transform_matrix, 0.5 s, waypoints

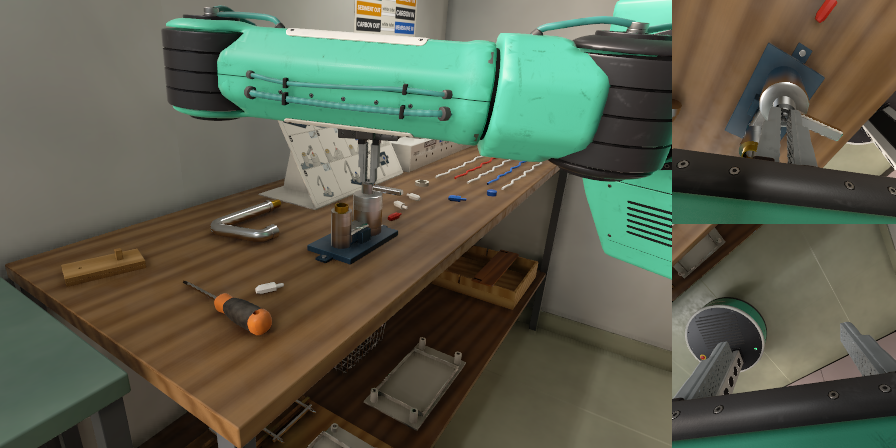R 442 -520 326, 0 0 -100, 0 -100 0, 110. L 526 213 127, 1 -1 -100, -72 -70 0, 8. Base. Camera -168 676 351, 81 -46 -36, -49 -87 1
right matrix: 1.000 0.000 -0.002 0.442 0.000 -1.000 0.002 -0.520 -0.002 -0.002 -1.000 0.326; gripper: 0.110
left matrix: 0.696 -0.718 0.006 0.526 -0.718 -0.696 -0.010 0.213 0.011 0.003 -1.000 0.127; gripper: 0.008
base: 0.000 0.000 0.000

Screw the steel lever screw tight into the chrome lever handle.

right matrix: 1.000 0.000 -0.002 0.442 0.000 -1.000 0.000 -0.520 -0.002 0.000 -1.000 0.326
left matrix: 0.639 -0.769 0.004 0.525 -0.769 -0.639 -0.007 0.213 0.008 0.002 -1.000 0.126; gripper: 0.023
